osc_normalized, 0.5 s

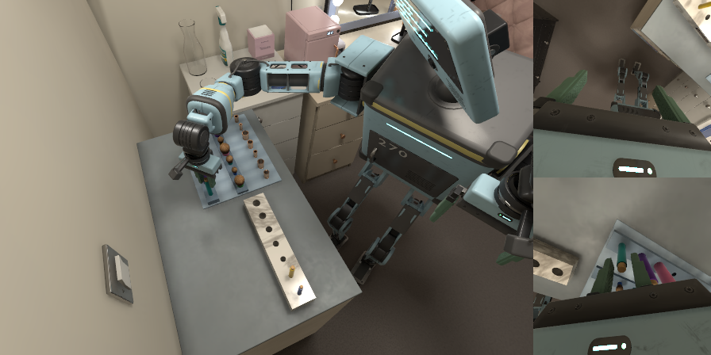R 535 -426 98, 0 0 -100, 33 -94 0, 30. L 362 180 343, 0 0 -100, 0 -100 0, 110. Base. Camera 758 58 818, -41 -40 -82, -69 73 -1

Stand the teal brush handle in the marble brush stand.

[-0.001, 0.000, -0.064, 0.000, 0.000, 0.000, 1.00, 0.000, 0.000, 0.000, 0.000, 0.000, 0.000, -1.00, 0.000, 0.000, 0.000]
